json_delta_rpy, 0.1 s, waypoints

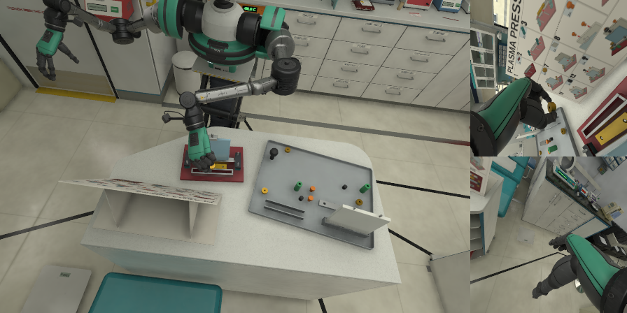R 400 -521 221, -1 0 -100, 98 -20 -1, 96, tips 15 -12 123, 21 106 124, 4 106 125, -13 107 122, -28 104 102. L 607 137 166, -5 53 -85, -99 -11 0, 11, tips 15 -28 124, 15 -64 125, 7 -44 66, -10 -42 59, -22 -40 54. Base. Camera 1013 278 868, -55 -8 -83, -26 96 8

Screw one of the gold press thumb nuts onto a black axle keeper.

{"right": {"position": {"x": -0.7, "y": 0.4, "z": 0.3}, "rotation": {"roll": -0.1, "pitch": 0.2, "yaw": 0.4}, "thumb": {"thumb_x": -0.1, "thumb_y": 0.1, "thumb_z": 0.0}}, "left": {"position": {"x": -17.4, "y": -57.1, "z": -12.2}, "rotation": {"roll": 3.0, "pitch": -1.1, "yaw": -0.1}, "grip": 0.00, "thumb": {"thumb_x": 0.4, "thumb_y": -4.3, "thumb_z": -0.9}, "index": {"index_x": 0.1, "index_y": 5.0, "index_z": -1.0}, "middle": {"middle_x": -0.1, "middle_y": 0.1, "middle_z": 0.9}, "ring": {"ring_x": 0.8, "ring_y": -0.1, "ring_z": -0.8}, "little": {"little_x": 0.8, "little_y": 0.0, "little_z": 0.6}}, "base": {"forward": 0.1, "left": -0.6, "turn_left": 0.0}}
